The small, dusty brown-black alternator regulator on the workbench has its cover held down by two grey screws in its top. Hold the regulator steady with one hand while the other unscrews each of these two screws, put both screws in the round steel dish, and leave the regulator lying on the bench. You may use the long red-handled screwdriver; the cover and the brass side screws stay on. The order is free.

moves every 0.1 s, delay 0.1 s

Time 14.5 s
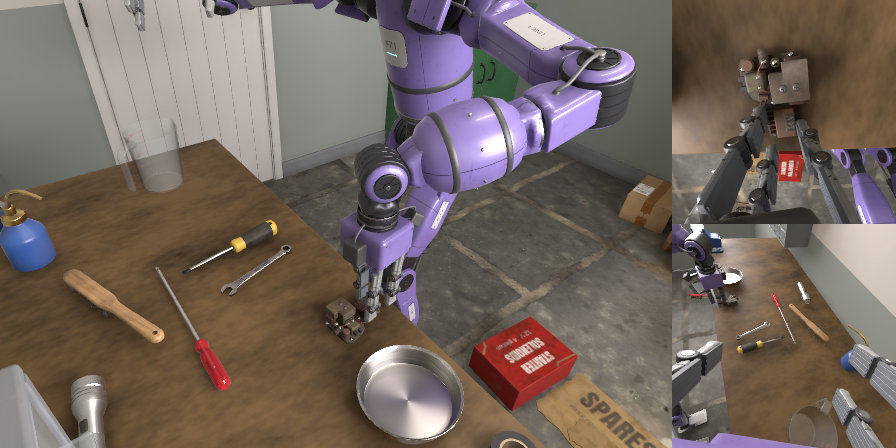C537 R422553484511563424401504488128e420563599 L517646391500600499428500570030e595561413

hold
L500494501
L500483502
L495470505500501500500
L489466515500503500500
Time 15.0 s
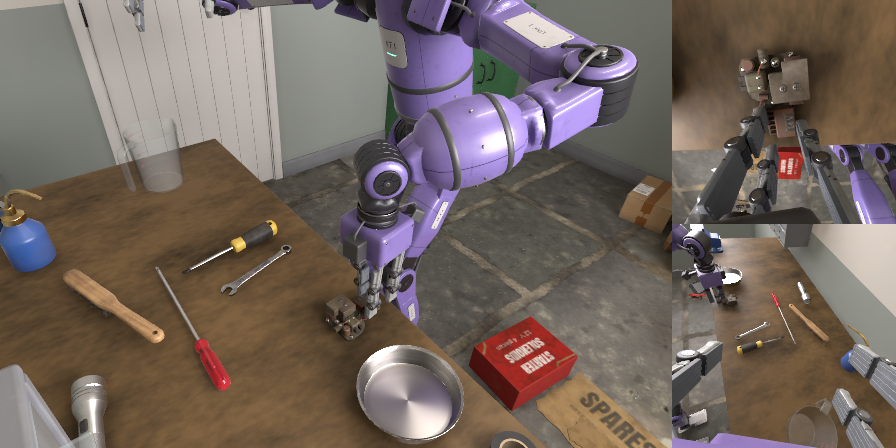C537 R422553483511563424401504488128e420563599 L517643391500600500428500570029e596559413

L481477526500505500500
L474491535500506500500
L471499538500506500500
L471499538500506500500
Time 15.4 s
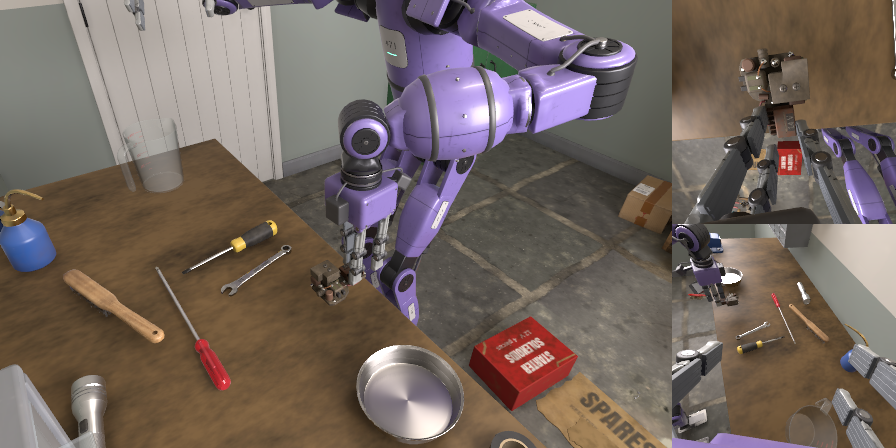C537 R422553484511563424401504489128e420563599 L509633402500600500433500574029e592558412

L471499539501507501500
L471499540501507501500
L472500539500506500500
L472500538500506500500
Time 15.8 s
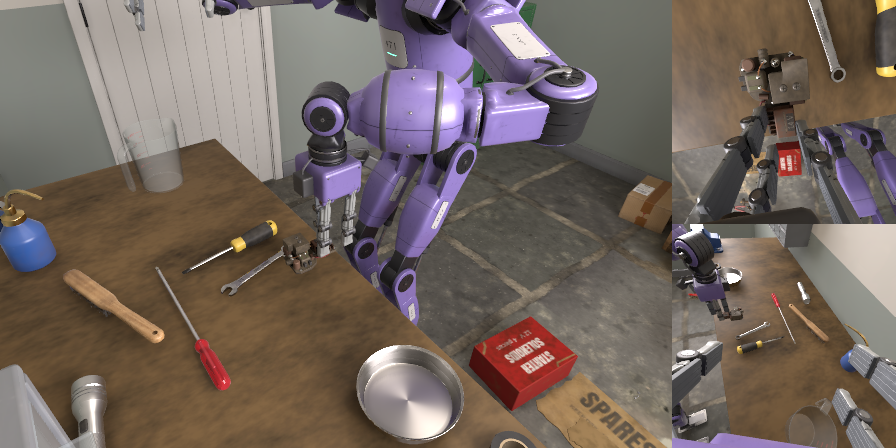C537 R422553484511564424401504489128e420563599 L496632419500600500441500581029e580567410

L471500539501507501500
L471499539500507501500
L472499539500507501500
L471499539500506501500
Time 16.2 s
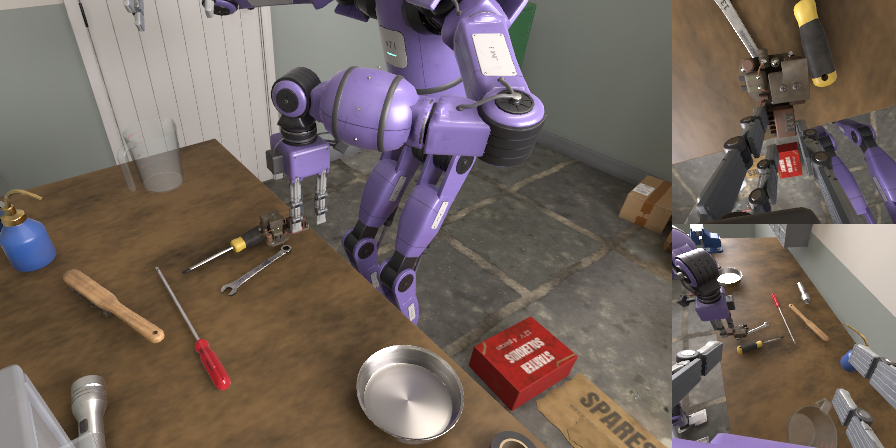C537 R422553483511564424401504489128e420563599 L483633436500600500449500586029e563576411

L471500539501506500500
L471499539500507500500
L471499539500507501500
L472502538500506501500e459499513
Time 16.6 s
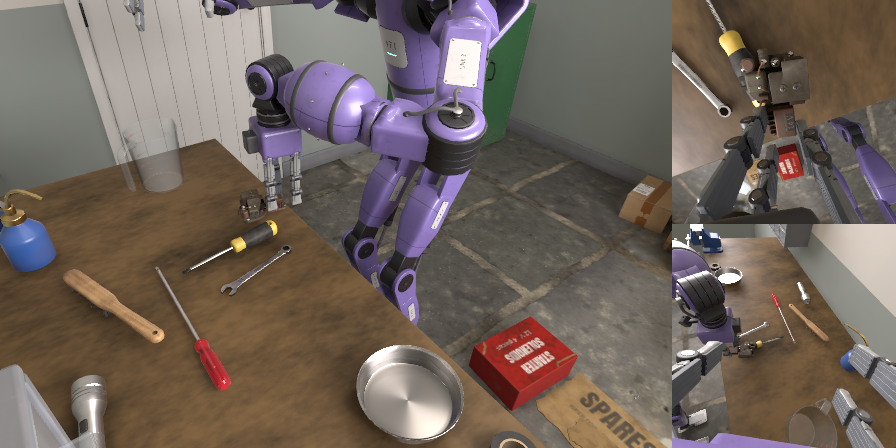C537 R422553483511564424401504489128e420563599 L470632454500600500459500591029e544582415

L477512532500505501500e467500512
L482521524501504501500
L491526513
L497522503
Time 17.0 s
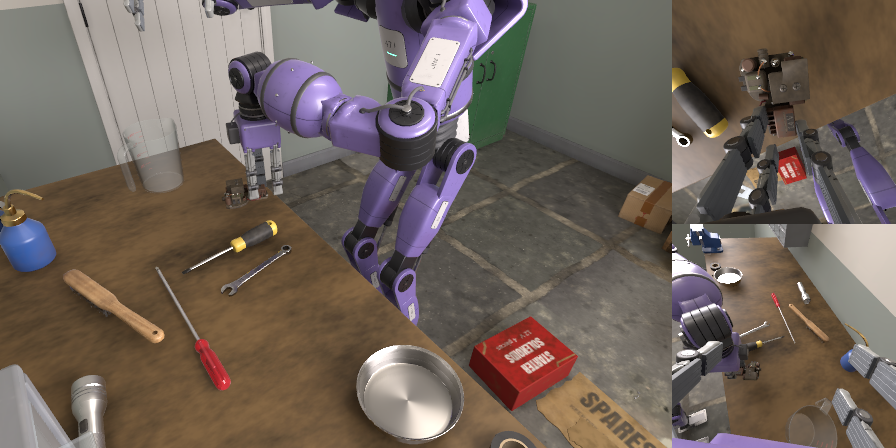C537 R422553484511564424401504489128e420563599 L460638468500600500466500594029e529584421

L501517500
L502512500
L501506499
hold
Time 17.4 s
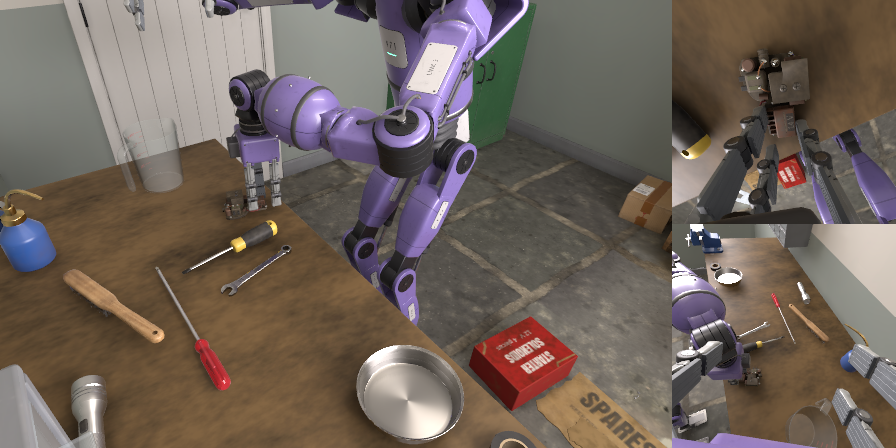C537 R422552484511563424401504489128e420563599 L459646469500600500466499594029e530588423

hold
hold
L500501500500500499512
hold
hold
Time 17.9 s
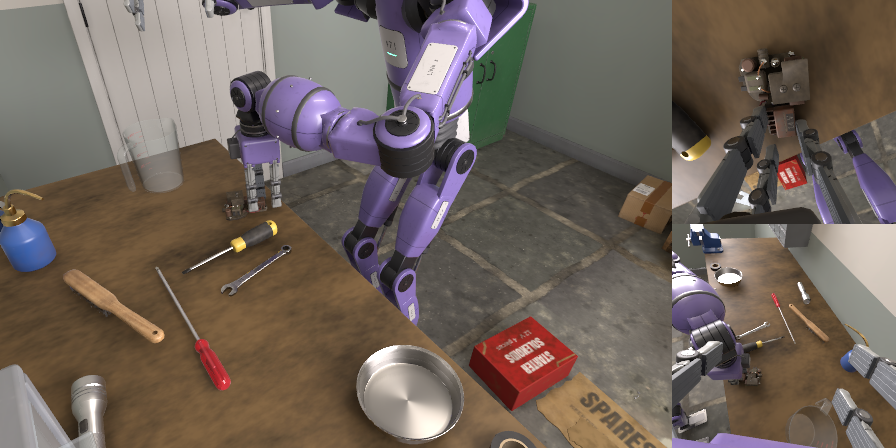C537 R422553484511563424401504488128e420563599 L459646469499600500467500594029e530588423

hold
hold
hold
hold
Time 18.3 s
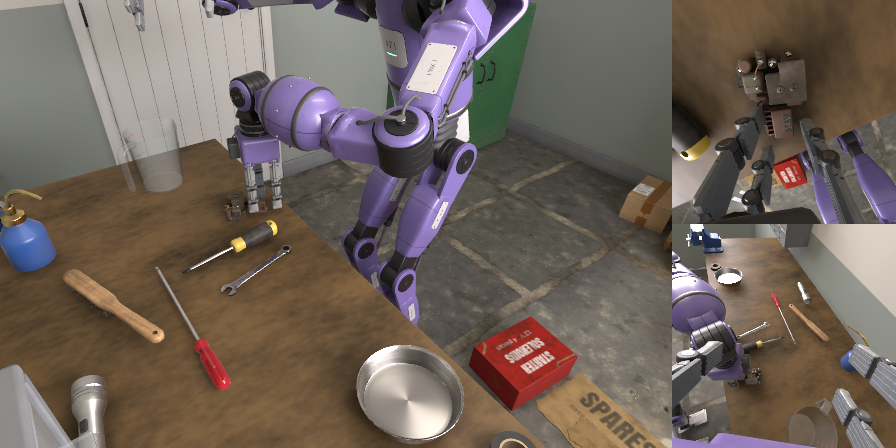C537 R422553484511563424401504488128e420563599 L459646469500600500467500594041e529588423

hold
L500491500500500501500
L500480499499500503500
L499466499498500506500
L499460497498498509500
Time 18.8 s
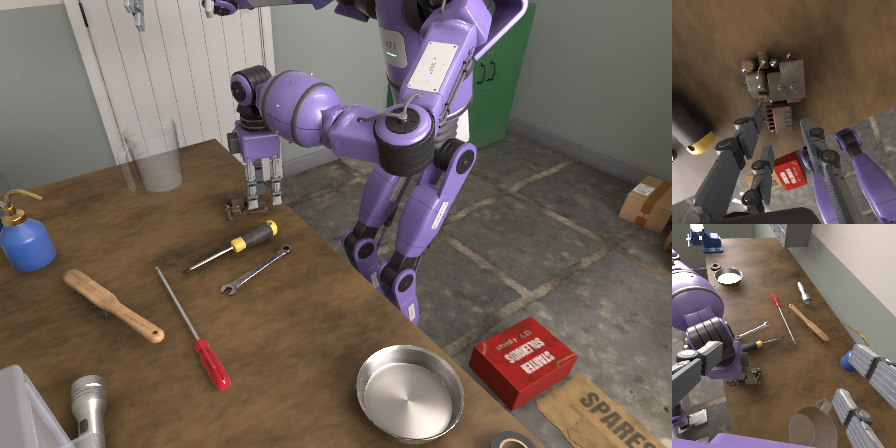C537 R422553483511563424401504488128e420563599 L459641469497600499467500594042e530586422

L495465485498490512500
L492477472498481513500
L490489465499476514500e526502492
L489497462500474515500
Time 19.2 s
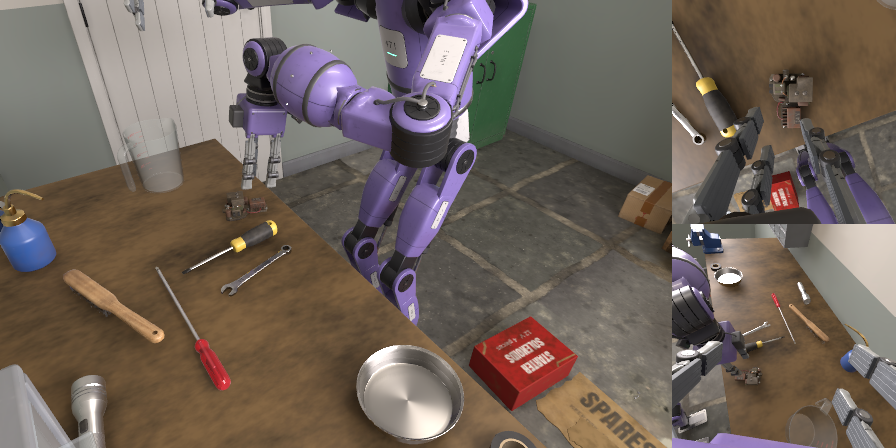C537 R422553484511563423401504488128e420563599 L457628464483598494457498590041e536579417

L490500461502473511500
L491500461504474506497
L490500462505474504500
L490501462506474504500
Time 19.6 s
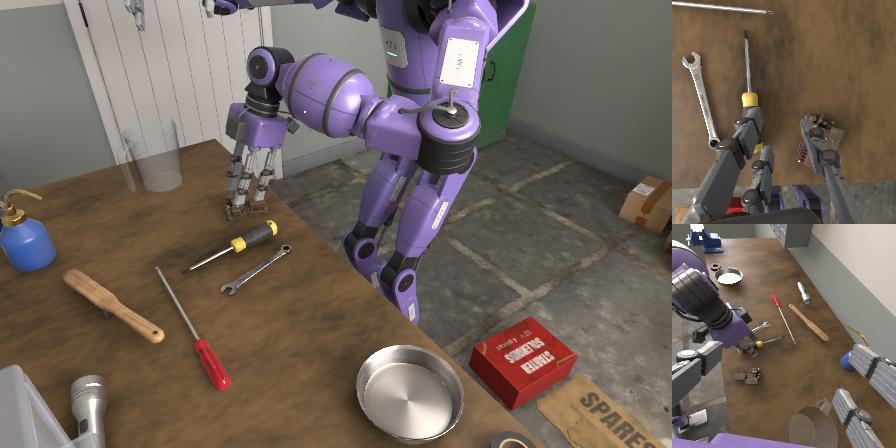C537 R422553484511563424401504488128e420563599 L453626445469594485423485562042e545581415

L490500462506474504500
L491499462506474504500
L490500462506475504500
L490501462506475504500e496506503
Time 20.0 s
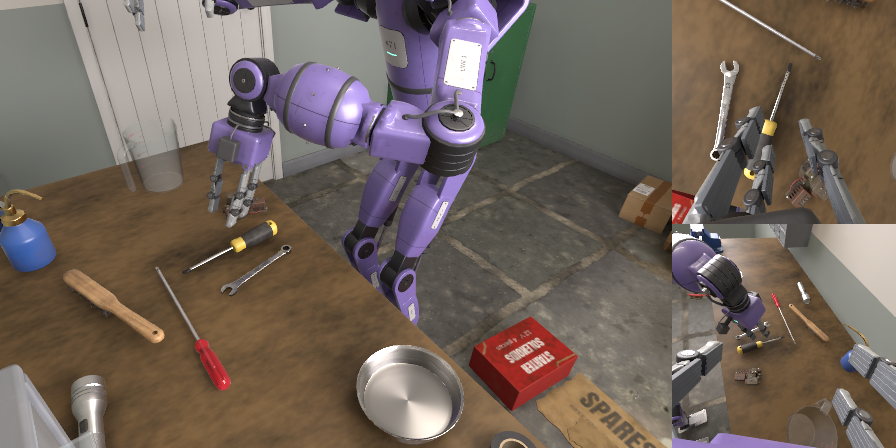C537 R422553483511563424401504489128e420563599 L448626428471594483406475524038e546582415

L490500462506474504500
L491500463506474503497
L491499462507474501500
L491501462509475498500
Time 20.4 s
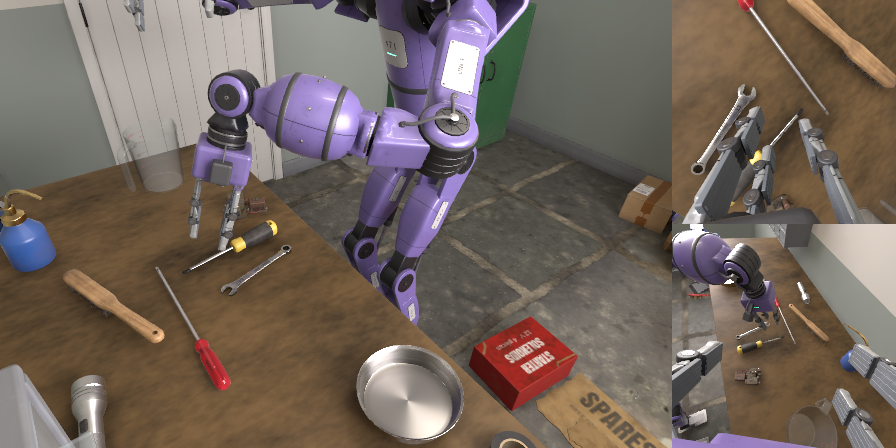C537 R422553483511563424401504489128e420563599 L444626411473594481406470483038e543584416

L490505461509476497500
L489511460508479498500
L490520462505488498500
L492525467503496497500
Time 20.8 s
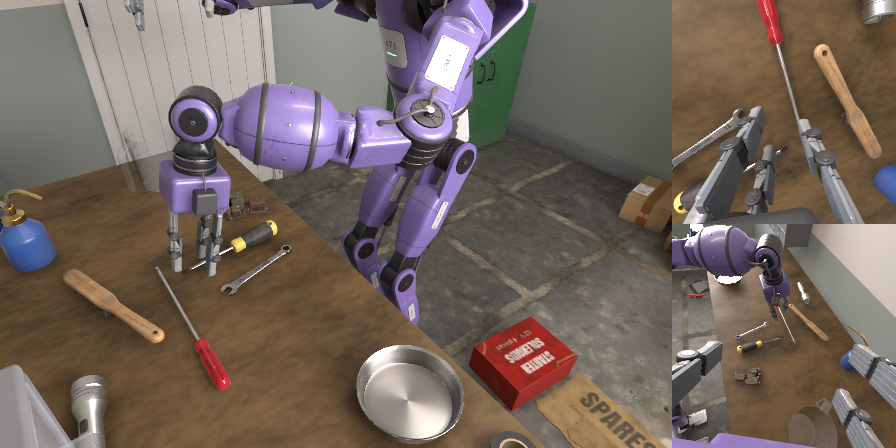C537 R422553484511563424401504489128e420563599 L440629393483598487418479446036e532581419

L493522476502500497500
L495515484
L498508492
hold
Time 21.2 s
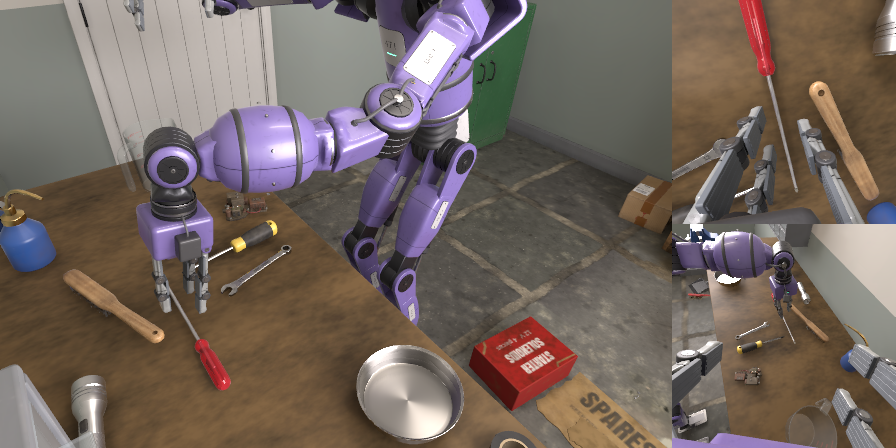C537 R422553483511563424401504489128e420563599 L437638381487599492420485442035e521578423

L500500500499500500500
hold
L500501500500500500493
L502508498
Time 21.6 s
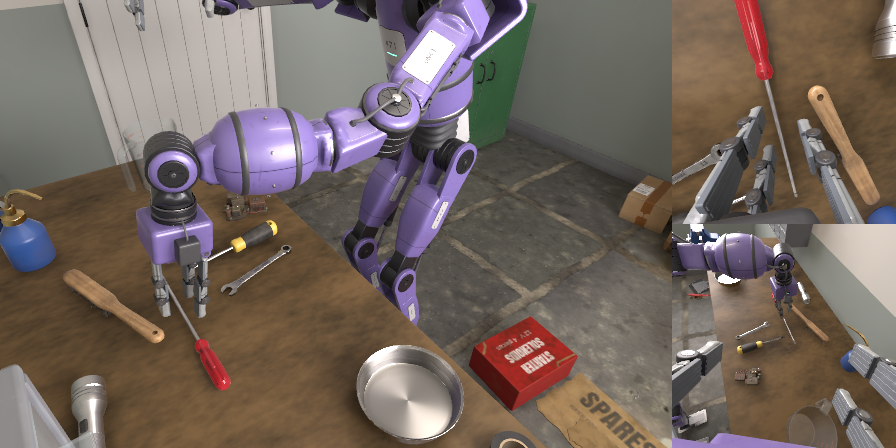C537 R422553484511563424401504489128e420563599 L437638381487599491420484443035e521578423

L504515497500500500486
L503519498
L501516499
L500509500
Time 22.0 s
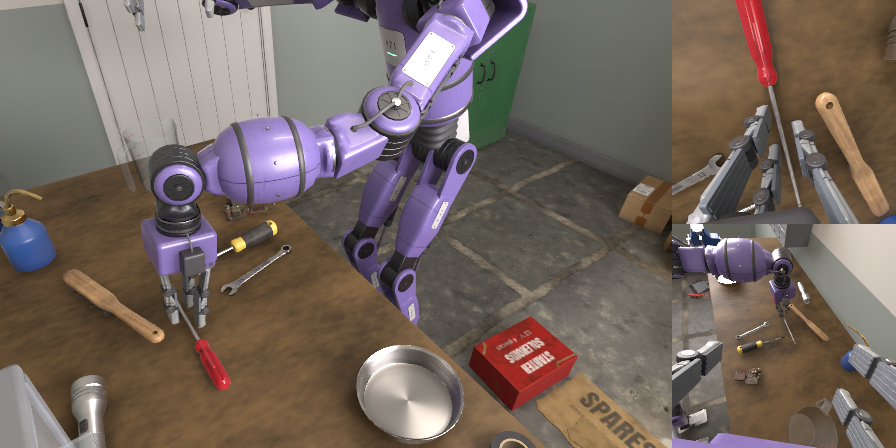C537 R422553483511563424401504489128e420563599 L438644380487599491420484442022e521580424

L500503500
hold
hold
hold
L500502500
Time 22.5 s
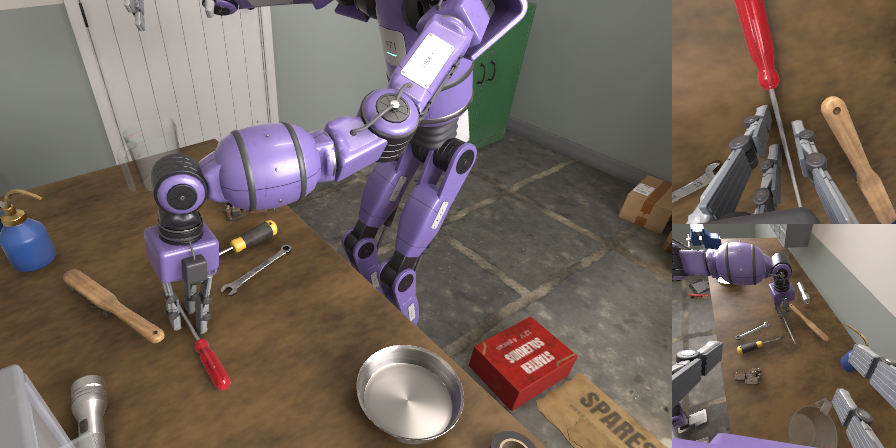C537 R422553483511563424401504488128e420563599 L438647380487599491420484443021e521581424

L500504500
L500506500
L500507500
L500500500
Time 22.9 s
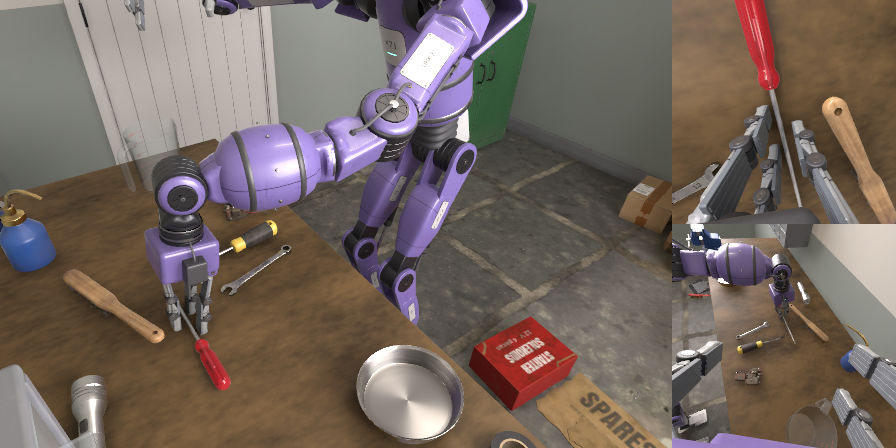C537 R422552484511563423401504488128e420563599 L438647380487599491420484443021e521581424

hold
hold
hold
hold
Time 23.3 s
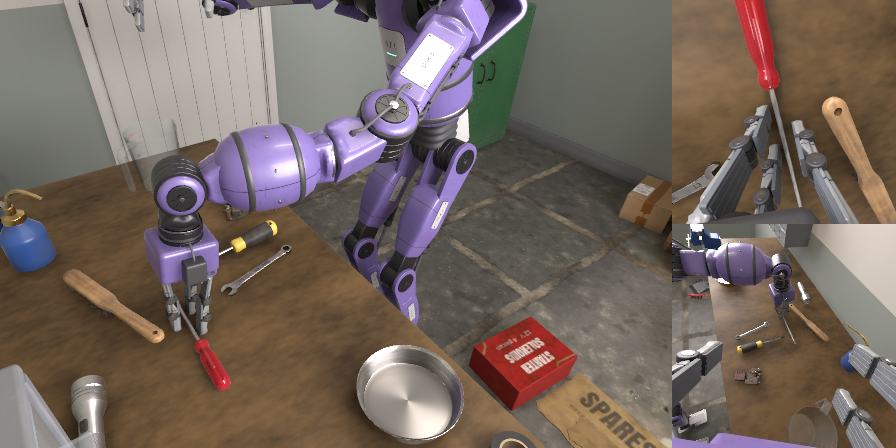C537 R422553483511563424401504488128e420563599 L438647380487599491420484443021e521581424

hold
L500502500500500500496
L500503500500500500478
hold
hold
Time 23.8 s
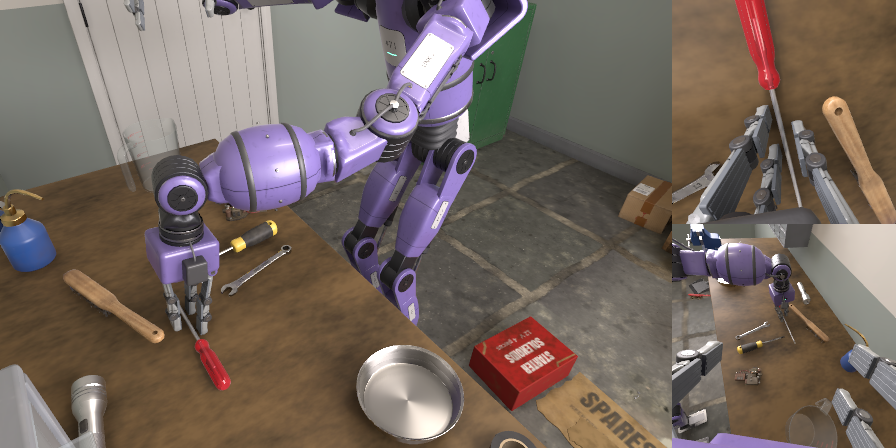C537 R422552484511563424401504488128e420563599 L438647380487599491420484443018e521581424

hold
hold
hold
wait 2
L500491500
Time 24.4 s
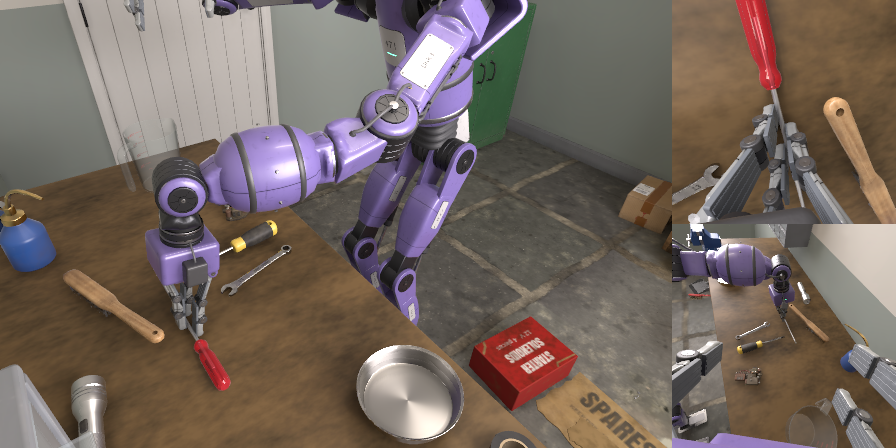C537 R422553484511563424401504488128e420563599 L438648380487599491420484443005e521581424

L500479500
L500464499
L500455501
L499450503502497500500
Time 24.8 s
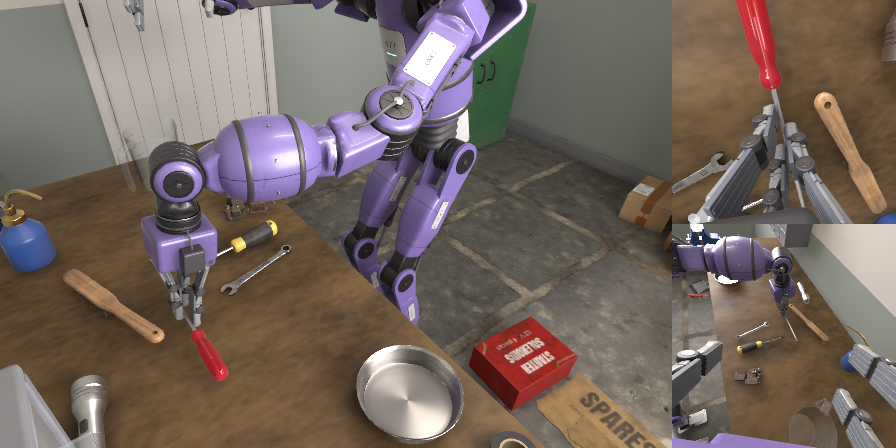C537 R422553483511563424401504488128e420563599 L438639380487599491420484443005e522578422

L499454507503493500500
L498468514506487501500
L498484518508481501500
L497492520509478500500e496505504
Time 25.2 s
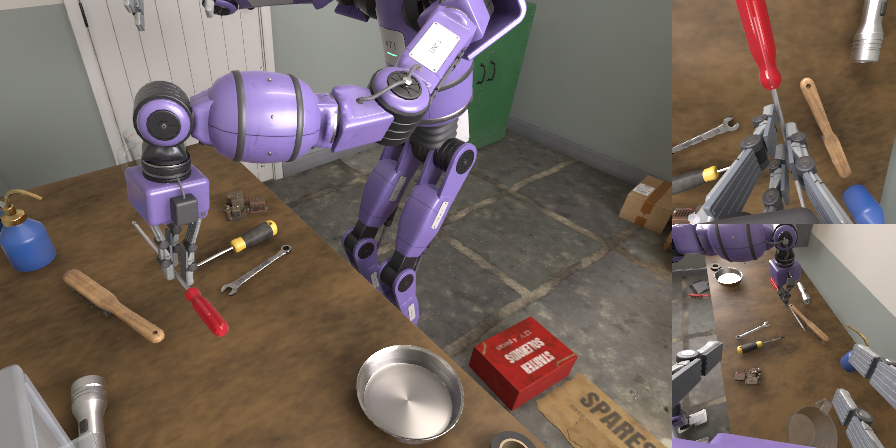C537 R422553484511563424401504488128e420563599 L438620383487599494427486433005e523571419

L497493521509478500500e495507505
L497494521509479500500
L497494521509479500500
L497495521510479499500
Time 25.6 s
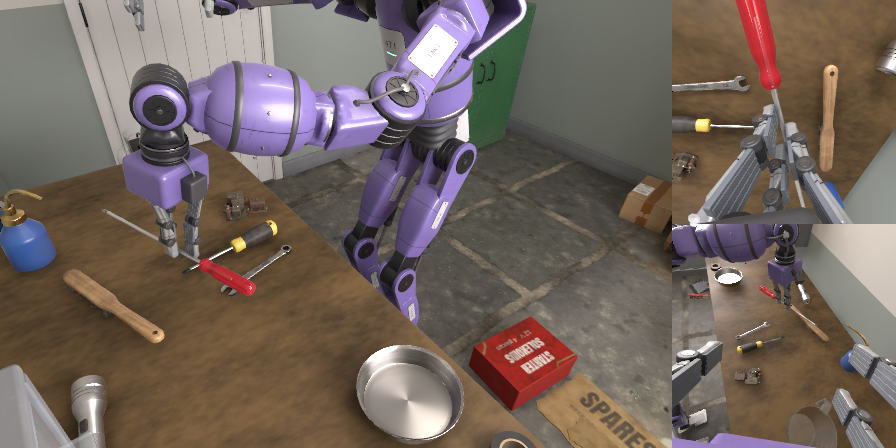C537 R422552483511563424401504488128e420563599 L436617392486599503454496411005e522573421

L497495521510479498500
L497494521509479497500
L498494521509479497500
L497493520509478497500
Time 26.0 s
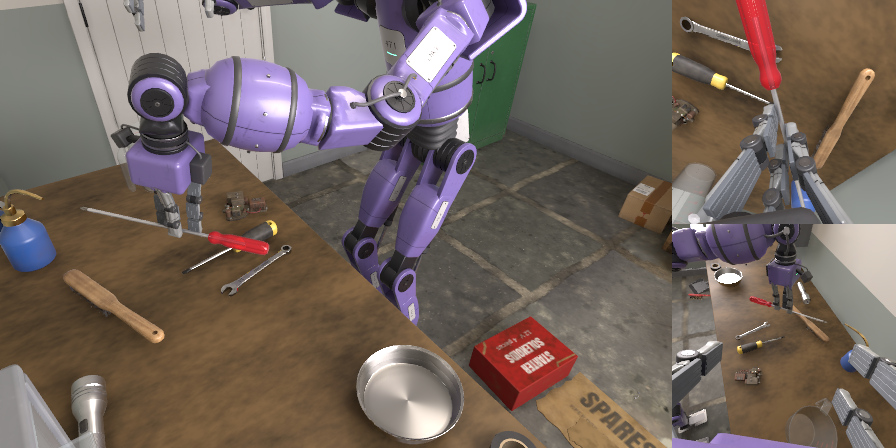C537 R422553483511563424401504488128e420563599 L435614402486598513486511402005e520575422

L497494521509479496500e498499501
L497494521509479495500e499496499
L497493520510479495500e500495498
L497494521510479495500e500496498
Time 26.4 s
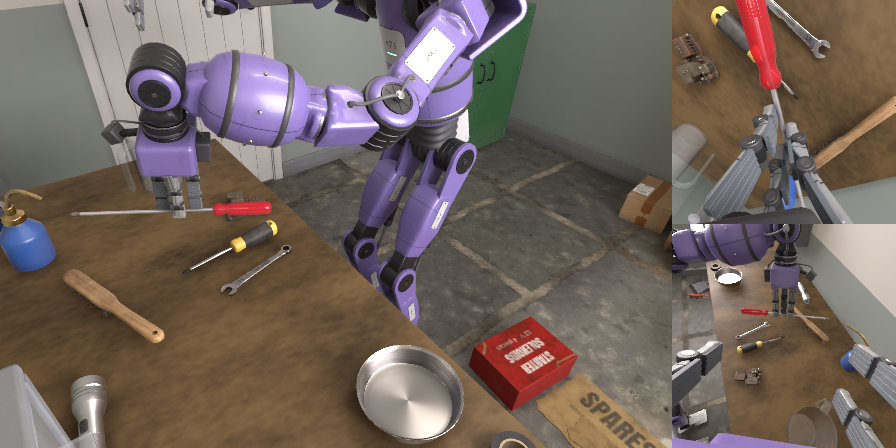C537 R422553483511563424401504488128e420563599 L434611411486597522520524405005e520575423

L498493521509479494500e501495498
L498493521509480493500e499497499
L497493520510480493500e499497499
L497494521510480493500e500497499
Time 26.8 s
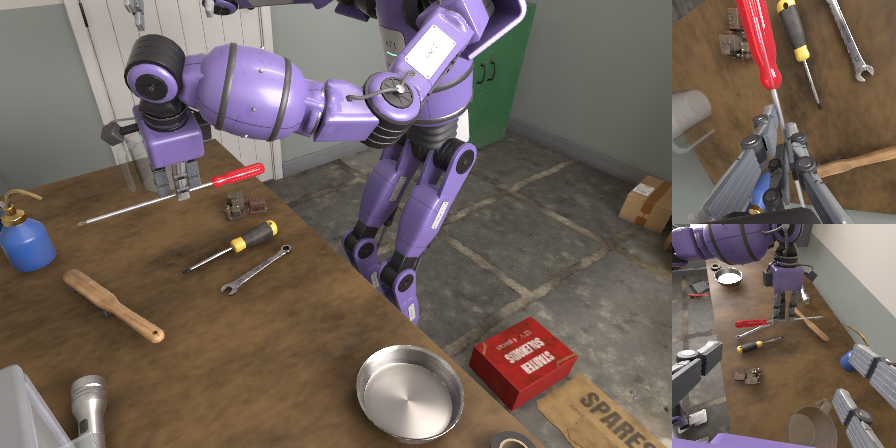C537 R422553483511563424401504488128e420563599 L433609421486594531551533421005e520573422

L497493520509480492500
L498494521509480491500
R500501501500500499493 L497494521510481491500
R498500503501503495500 L497494520510481491500
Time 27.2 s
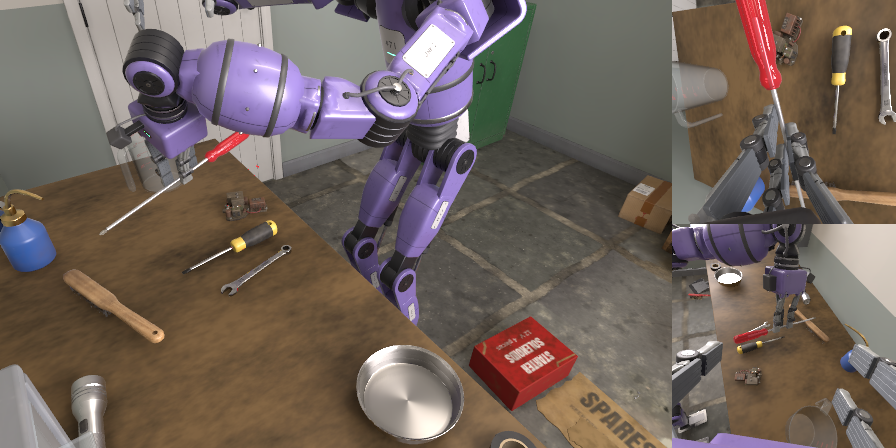C537 R422553483511563424401504488128e420563599 L431606429486591539574535443005e519573422

R496501506502506490479 L497494520509481490500e500497499
R494502510504509485500 L498493521509481490500e500496498
R492502514505512480465 L498493521509481489500e499501501
R491503515506514478500 L497494521510482489500
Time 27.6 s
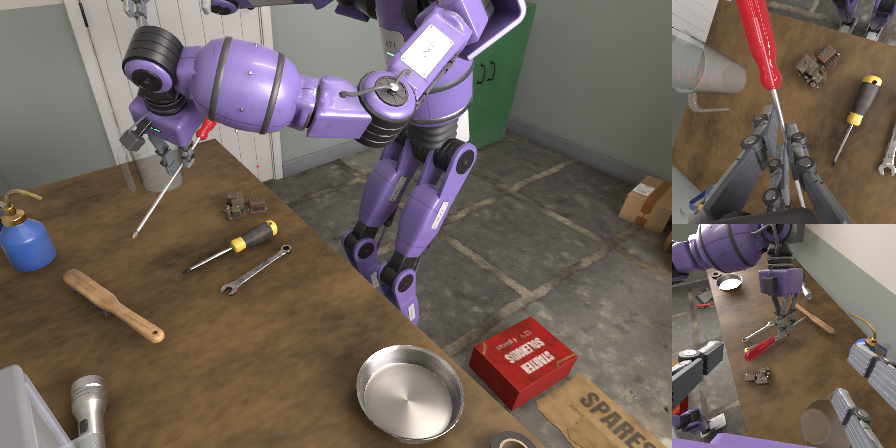C537 R421553486514564425402519497122e420563600 L430603439486586548593528477005e518573423

R491504515507515477471 L497494521510482488500
R491502515507515477500 L497493520509482488500
R492503516507514477478 L497494520509483488500
R491503516508514478500 L498494520509484488500
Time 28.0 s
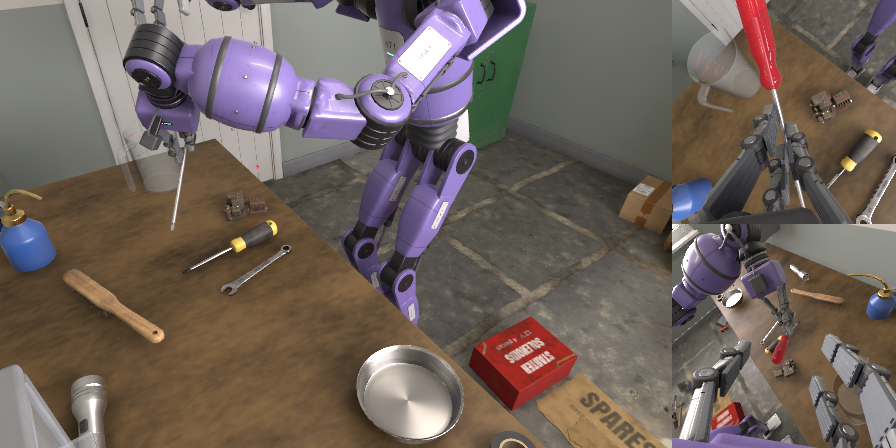C537 R417554493521565427417551522077e421561605 L429600449486581557599511508005e517575424

R491503515509515478478 L498494519508485488500
R491503515509515478500 L498495514507488490500
R492505514509514479482 L498497509505492493500
R496511505509512481500 L499498505
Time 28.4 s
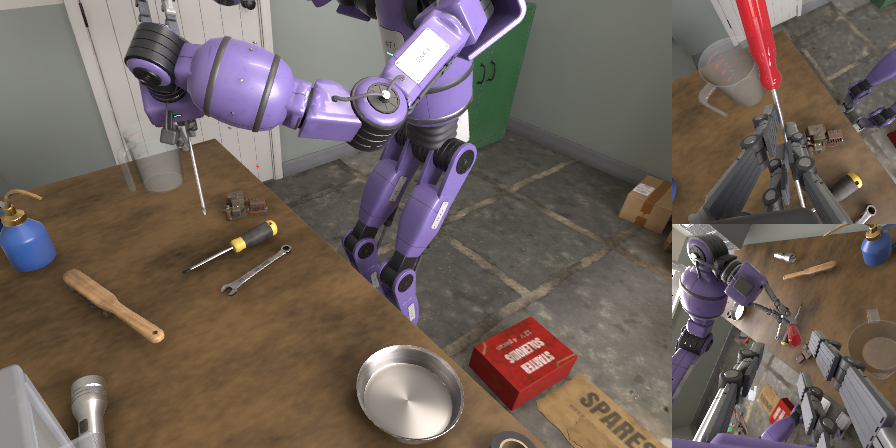C537 R413556500528566430447571546048e423559610 L427598457487576563595492530005e516577426

R501517495507510485500
R505518488504506492500 L500500499500500500500
R506515487
R504508492
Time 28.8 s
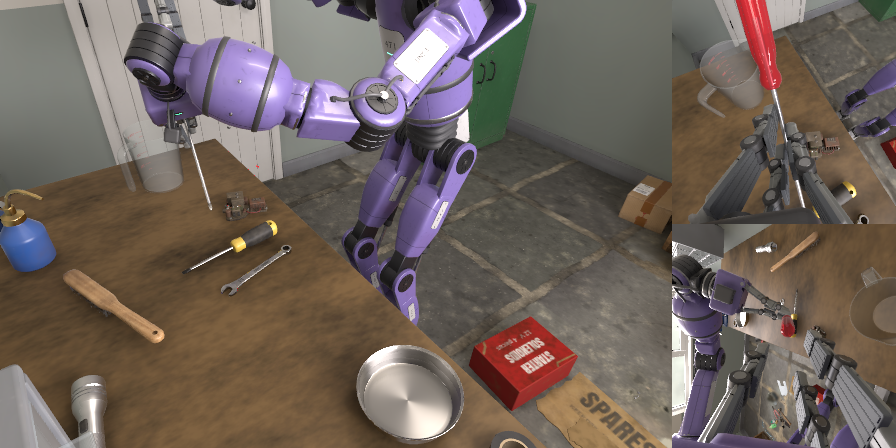C537 R412561500532567433471575560038e422560609 L427598458487576564594488533005e515577426

hold
hold
R502506495
R505514488
